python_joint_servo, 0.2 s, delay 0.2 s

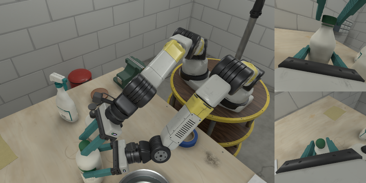R joints -32 58 -20 41 -26 54 52, 889 50 224, 66 -25 -71, -35 -94 1, 48. L joints 6 53 4 86 130 42 -160, 895 46 109, 84 -52 -17, -52 -85 0, 82. Camera 989 445 791, -46 -58 -67, -79 62 1
right.servo_j([-0.560, 1.015, -0.355, 0.709, -0.446, 0.951, 0.914])
right.gripper.move(0.048)
left.servo_j([0.101, 0.926, 0.075, 1.507, 2.271, 0.735, -2.787])
left.gripper.move(0.082)

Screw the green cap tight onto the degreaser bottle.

right.servo_j([-0.508, 0.894, -0.262, 0.917, -0.439, 0.737, 0.718])
left.servo_j([0.099, 0.925, 0.074, 1.508, 2.272, 0.731, -2.787])
left.gripper.move(0.072)
